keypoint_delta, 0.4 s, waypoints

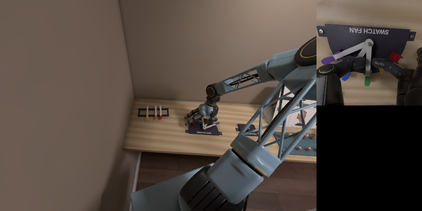R 308 837 609, -6 99 -8, -100 -5 7, 12, tips 0 -19 158, 30 115 164, 0 16 160, -30 115 164. Camera 869, 0 74 68, 100 0 0

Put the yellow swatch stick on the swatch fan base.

R475472506501501497503502508t500500499i500509493m500500500r500509493
